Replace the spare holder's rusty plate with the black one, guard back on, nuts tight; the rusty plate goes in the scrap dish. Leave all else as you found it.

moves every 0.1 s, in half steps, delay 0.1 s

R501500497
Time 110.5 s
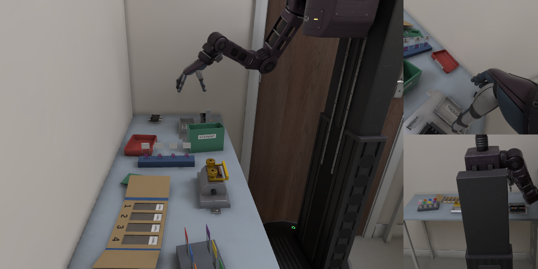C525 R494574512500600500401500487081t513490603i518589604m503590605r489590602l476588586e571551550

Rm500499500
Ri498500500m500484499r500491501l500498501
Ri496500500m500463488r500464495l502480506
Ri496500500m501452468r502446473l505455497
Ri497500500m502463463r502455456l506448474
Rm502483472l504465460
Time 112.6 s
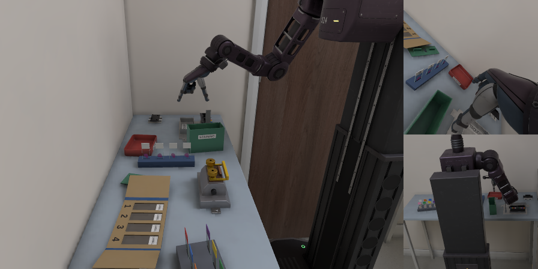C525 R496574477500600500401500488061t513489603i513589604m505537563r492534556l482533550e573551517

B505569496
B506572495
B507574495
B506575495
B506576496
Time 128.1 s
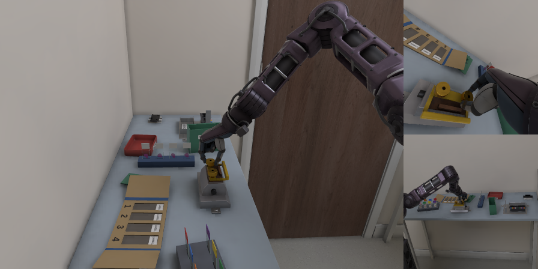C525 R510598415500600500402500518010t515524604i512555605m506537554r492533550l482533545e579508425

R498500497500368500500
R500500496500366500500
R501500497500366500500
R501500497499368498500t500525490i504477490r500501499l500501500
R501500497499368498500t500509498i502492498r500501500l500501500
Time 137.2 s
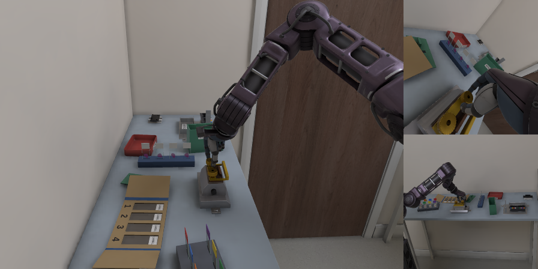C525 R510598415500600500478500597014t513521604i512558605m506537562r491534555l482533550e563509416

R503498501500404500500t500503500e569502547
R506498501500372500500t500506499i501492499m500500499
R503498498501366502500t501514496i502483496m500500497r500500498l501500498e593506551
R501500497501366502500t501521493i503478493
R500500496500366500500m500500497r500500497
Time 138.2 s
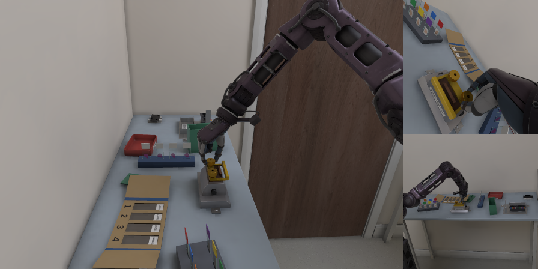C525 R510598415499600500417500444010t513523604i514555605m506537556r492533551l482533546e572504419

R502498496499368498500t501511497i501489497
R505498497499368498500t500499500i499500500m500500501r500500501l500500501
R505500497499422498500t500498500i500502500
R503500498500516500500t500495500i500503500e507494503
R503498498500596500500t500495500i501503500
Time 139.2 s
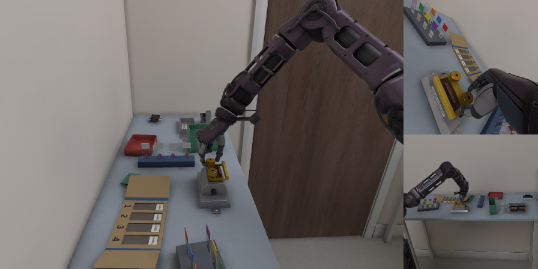C525 R510598415500600499409500458019t513517604i514560605m506537558r492533552l482533547e571504419

R502500499502632499500i499501500r500500502l500500501
R502500499502630499500i499501500r500500502l500500501e510548531
R500498500502630499500l500500501e468534506
R499498503503632501500e426512471
R498498501503634501500t500505500i500495500
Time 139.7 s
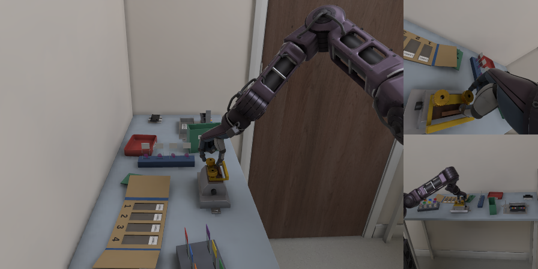C525 R510598415500600499422501563020t513516604i513562605m506537562r492534555l482533549e577510425

R497500499503634501500
R499500498502604499500i500495500
R501500497502556499500t500504500i500496500
R503498498500518500500i500499500
Rt499500500i500498499
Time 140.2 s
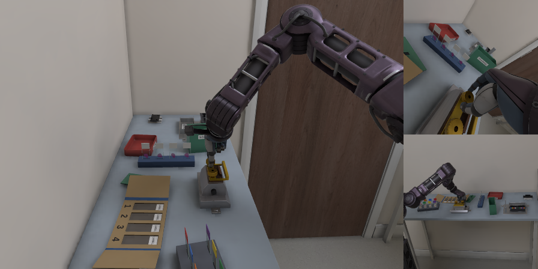C525 R510598415500600500493500600013t513521604i513557606m506537562r492534556l482533550e559511415

Rt500508498i501490497m499500499r500500499l500500499
R502498499500490500500t501516495i503482494m500500497r500500497l500500498
R500498500500450500500t502521493i504478492l501500498e531494520
R500498500500404500500m500500497l501501498
R502498499500374500500t502521493m500500497r500500498l501501498e592506561
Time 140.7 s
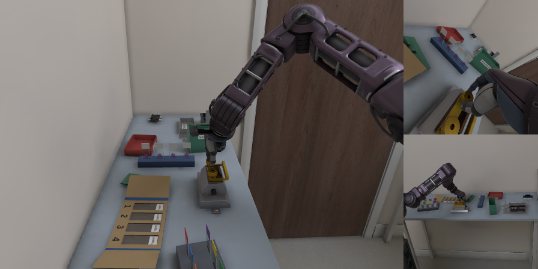C525 R510598415500600500473500596011t513523604i515555605m506537559r492534553l482533548e561510416

R501498497500368500500r500500498
R500498496500366500500i500480492m500500497r500500498l500500498e585500539
R500500496501366502500t504521493r500500498l500500498e552476508
R501498497501370502500
R501498497501372502500m500500498r500500498l500500498
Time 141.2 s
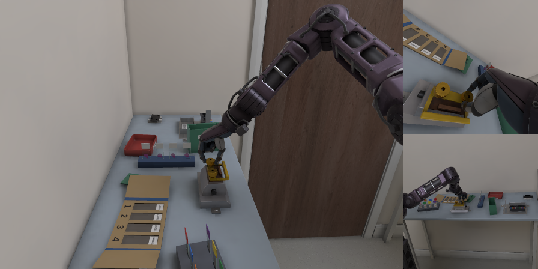C525 R510598415500600500402500518010t513523604i515555605m505537555r492534550l482534545e580510426

R500498496500372500500
R500498496500370500500e426504464
R502498496499366498500m500501499r500501499l500501499
R502498496499368498500t501517495i501483495
R502498496499368498500t500506498i500493498
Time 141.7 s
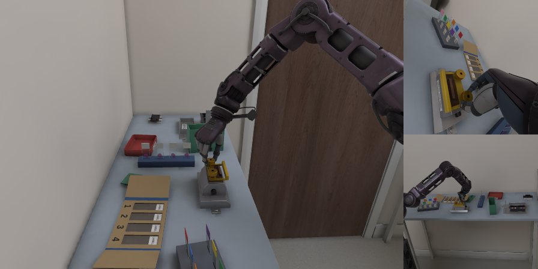C525 R510598415499600501439500421011t515523604i514555605m505537553r492534548l482534543e566505417

R502498496499380498500t500499500i501500500m500499501r500499501l500499501e444564493
R503498498499460498500t499496500i501502500
R503498498499554498500t499495500i501504500
R505498497500614500500
R505498497498630501500i501502500
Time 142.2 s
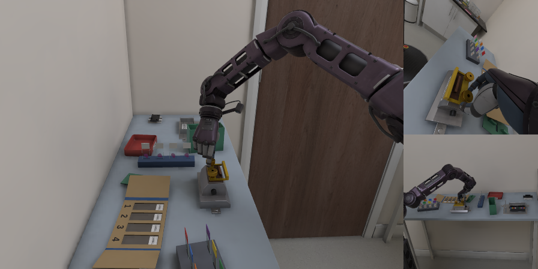C525 R510598415500600500468500405016t515519604i514559605m505537554r492533549l482533544e560513417

R501498497498634501500t499498500i500501500m500500503r500500502l500500501
R501498497500634500500i499501500m500500505l500500503
R499498498502634499500t499499500i499501500m500500505r500501504
R502500499502632499500t499499500i499501500m500500505l500500501
R503500501502632499500r500501503l500500501
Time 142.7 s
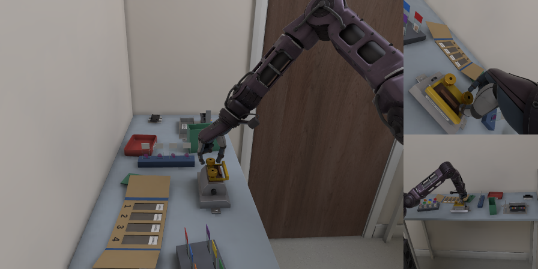C525 R510597415500600499401500488019t514517604i513561605m505537559r492534552l482533547e575503420

R503500501502632499500t499504500i499495500m500500503r500500503l501499503
R501498502502632499500e452530494
R498498501503632501500i500495500
R497498499504632500500t500504501i501500500e402490441
R499498498503622501500i500501500
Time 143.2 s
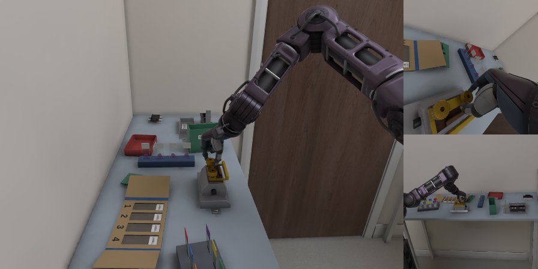C525 R510597415500600499446501584014t513520604i512558606m506536562r492534556l482532550e572511423

R501500497502542499500t500501500i500496499
R500500500500448500500t501509497i501487497m500500498r500500498l500501499
R504498502500384500500t502517494i503479493m500500497l500500498e586508560
R504498500498368501500t502521492i504478492r500500497
R502498496500366500500t500523492m500500497l501500498e589502541
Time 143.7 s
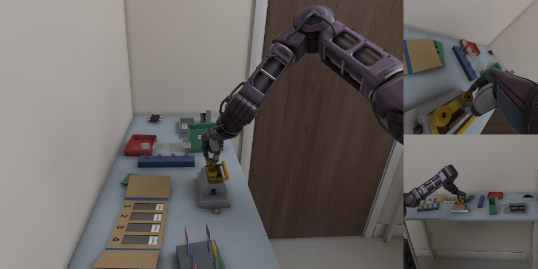C525 R510598415500600500437500578011t515522604i513554605m506536560r492534554l482533548e569511421

R501498494501364502500i503479492m500500497r499500498l501500498e558478511
R501498497501368502500t499521493r499500498
R502498499501372502500m500500497r500500498l500500498
R500496500501370502500e429464445
R500496500500368500500m500500497r500500498l500500498
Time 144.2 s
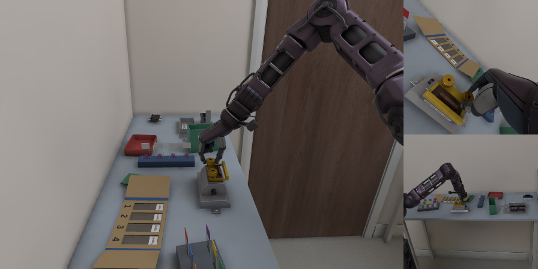C525 R510598415499600500402500478010t514523604i512555605m506537556r492534551l483533546e577504422

R502498499501368497500
R502498499501368497500t500517495i503483494
R502498499500366500500t499507498i501492498m500500501
R502498499500372500500t500499500i500501500r500500501l500500501e441568492
R501498502500448500500t500497500i500503500
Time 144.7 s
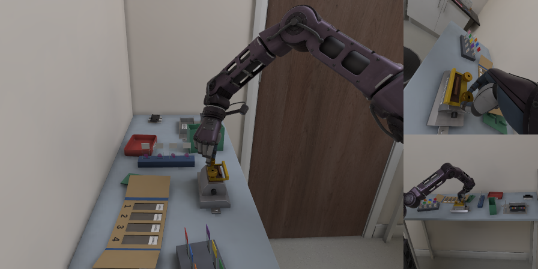C525 R510597415499600500477500403011t514522604i512555605m506537554r492534549l482533544e560510416

R500498500502544499500t500495500i500504500
R502498499500610500500t499494500i500505500m500500503r500500502l500500501
R503498498498630501500t499496500i500505500m500500505r500501503l500500501
R503498498498634501500i500503500m500500505r500500503l500501503
R501498497500634500500t499500500m500500504r500500503
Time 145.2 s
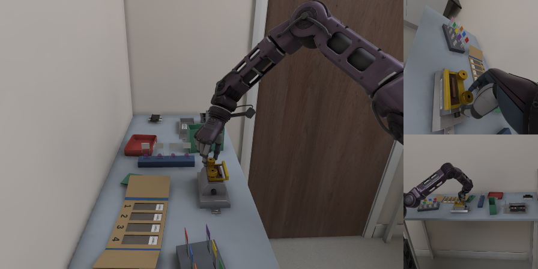C525 R510598415499600500432499427021t513516604i512562605m506536559r492534552l482533546e566508418

R499498498500632500500l500500503
R500500500502632499500m499500502r500500502
R503502501501632497500
R503500501501632497500l500500501
R501498502502632499500e456534501
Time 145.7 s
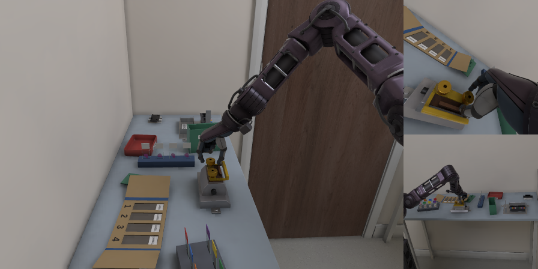C525 R510598415500600499405501530021t513516604i512562605m505536562r492534555l482533549e579507424

R500498500504632500500t500503500i500496500
R499498498504632500500t500505500i500495500e401494443
R499500498503630501500i500495500
R499500498501592502500t500504500i500495500
R501500497500544500500t500504500i500495500
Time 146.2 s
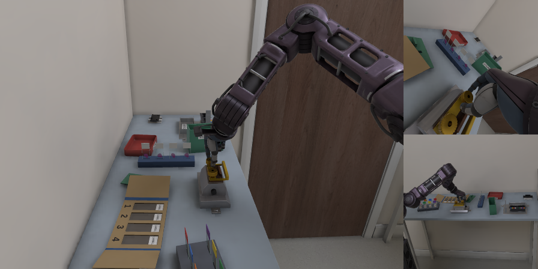C525 R510597415500600500484500599014t513520604i513558605m505536562r492534556l482533550e563510417

R502498499t500501500i500497500
Rt500508498i501489497m500500499r500500499l501500499
Rt502517495i503482494m501500497r500500497l501500498
R502498499500480500500t501517495
R502498499500436500500t501511497i502489497m500500497l501500498
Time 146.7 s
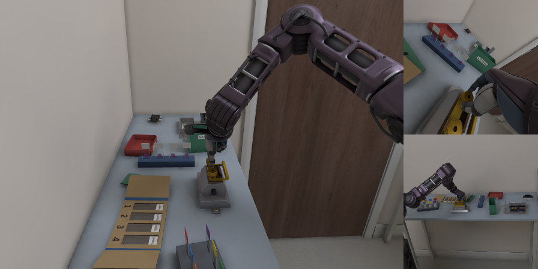C525 R510598415500600500492500600011t513523604i513556605m505536560r492534554l482533549e559511415

R503498501500394500500i501489497m500500497r500500498l500500498e576502554
R503498501501372502500t501512496i501488496r500500498
R502498499501368502500t500515496i501486496m500500497r500500498l500500498e596512553
R500500496500366500500t499517495i502484495r500500498e580494530
R500498496500366500500t499519494i503482494m500500497r500500498l500501498e536462494
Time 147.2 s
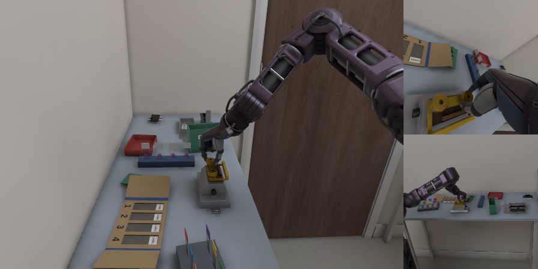C525 R510598415500600500416500554011t515523604i513556605m505536556r492534551l482533546e576512426

R501498497501372502500t500520493i504479492r500500498
R499498498501374502500r500501498l500501498
R499498498500370500500m500501499e420474443
R500498496499368498500m500501499l500501499
R502498496499366498500
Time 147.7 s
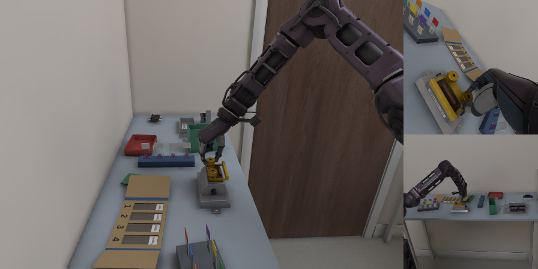C525 R510597415499600501414500450011t514523604i515555605m505537554r492534548l482534543e572502418

R502498496499366498500t500513496i500487496
R502498496499368498500t500503499i500497499
R503498498499398498500t500498500i501501500m500499501l500499500e459560502
R503498498499490498500t499496500i501503500
R503498498500576500500t499495500i501504500
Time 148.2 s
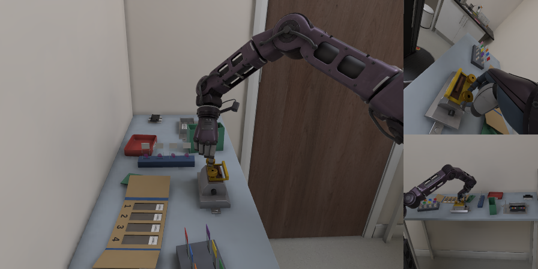C525 R510597415500600500496500400013t514521604i514557605m505537553r492534548l482534543e557515415

R505496497498624501500
R502496496498632501500
R501498497500634500500i499501500m500500504r500499502l501499502
R499500498500632500500m500500505r500499505l501499504
R500498500500632500500i498501500m500500505
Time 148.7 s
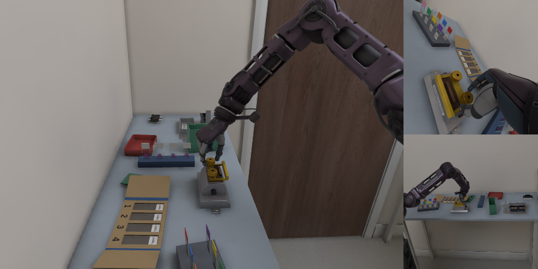C525 R510597415500600500412500452019t513517604i514561605m506536556r492534549l482533544e571505420

R503500501502632499500m500500505
R503500501502632499500t499499500i499501500r500500502l500500501e513532525
R502500499502632499500t499504500i499495500r500500503l500500503
R498498501502632499500i500495500e438514480
R498498501502632499500i500495500
